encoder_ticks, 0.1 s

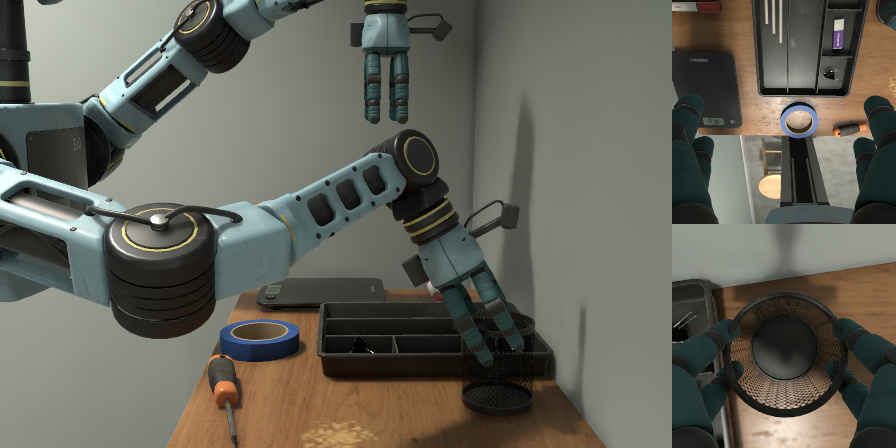R joints 72 24 -62 78 -136 87 -38, 657 -146 985, 50 -7 -86, -14 -99 0, 67, tips 19 -40 131, 19 43 131, -19 42 131, -19 -42 131. L joints 134 1 -130 38 -35 105 -62, 545 95 1230, 0 0 -100, 0 -100 0, 112, tips 19 66 131, 19 -66 131, -19 -66 131, -19 66 131. Torso joints 685. Camera 476 -940 1250, 0 99 -17, 100 0 -1
2865,2325,1343,2937,503,3040,1617,67,19,-40,131,19,43,131,-19,42,131,-19,-42,131,3569,2055,568,2477,1644,3246,1347,112,19,66,131,19,-66,131,-19,-66,131,-19,66,131,685

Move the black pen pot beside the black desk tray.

2858,2336,1343,2964,503,3050,1629,52,19,-27,130,19,21,129,-19,22,129,-19,-22,129,3568,2056,568,2477,1644,3245,1347,112,19,66,131,19,-66,131,-19,-66,131,-19,66,131,685
